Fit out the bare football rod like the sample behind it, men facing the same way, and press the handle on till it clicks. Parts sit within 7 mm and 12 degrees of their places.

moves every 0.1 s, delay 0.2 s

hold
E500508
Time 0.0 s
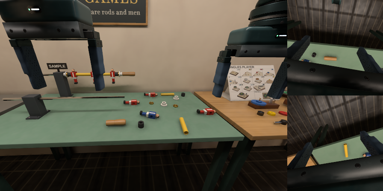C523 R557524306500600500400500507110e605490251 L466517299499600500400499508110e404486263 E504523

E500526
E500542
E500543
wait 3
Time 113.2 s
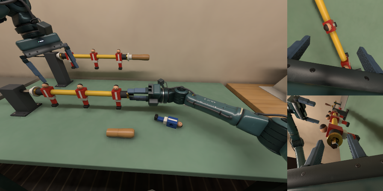C533 R487565350400503506506586550051e596561293 L424540351522598504436517425110e390505280 E504533

R528505504500499483500
R527506506500499482500e509465498
R526507507500499482500e505465500
R525507507500499482500
R525507508500499482500
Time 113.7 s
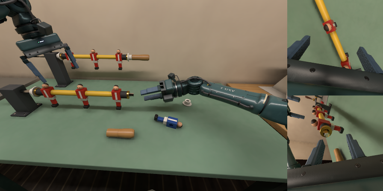C533 R502569352406533505531581550051e603544291 L424540351522598504436517425110e390506279 E504533

R525506508501499481500
R526506508501499481500
R527506509500499482500
R528505509500499482500
R529504509500499482500
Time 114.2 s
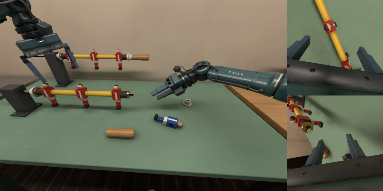C533 R517572357422563504555566552051e601531291 L424540351522598504436517425110e390505280 E504533

R531503509500498482500
R532503510500498482500
R532502510500499482500
R532501510500499482500
R533501510500499482500e485486503
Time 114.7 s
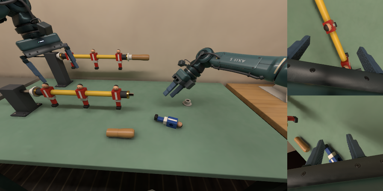C533 R534573362447585502572544553051e596522292 L424540351522598504436517425110e390505279 E504533

R534501511501499482500
R535501511500499481500
R534502510500498482500
R531506510500498482500
R527510509500499483500
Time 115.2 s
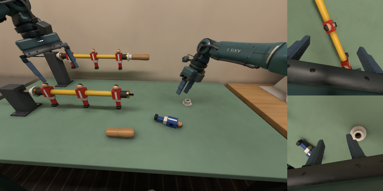C533 R553573367478598501581517555051e588517295 L424540351522598504436517425110e390505280 E504533

R519513507500499486500
R511514504500500490500
R505509501500500495500
R501503500
hold
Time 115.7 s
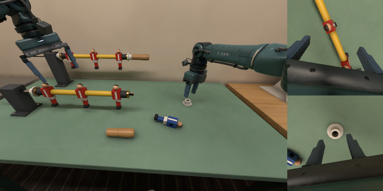C533 R562579370500600500583500556051e583518297 L424540351522598504436517425110e390505279 E504533

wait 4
R499499500
hold
hold
hold
R500508500
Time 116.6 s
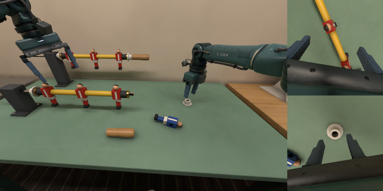C533 R561579370500600501583500556051e583518297 L424540351522598504436517425110e390505280 E504533

R500516500
R500521500499500500500
R500521500
R500519500
R500515500
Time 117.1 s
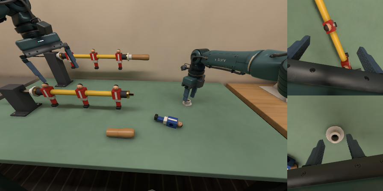C533 R561587370500600500583500557051e583522298 L424540351522598504436517425110e390505279 E504533

R500509500500499500500
hold
hold
R500500500500500500466
hold
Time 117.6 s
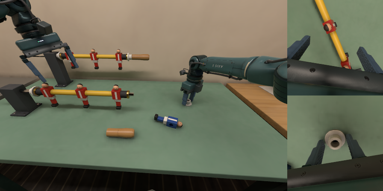C533 R561591370500600500582500557051e583524299 L424540351522598504436517425110e390505280 E504533

hold
hold
hold
hold
hold
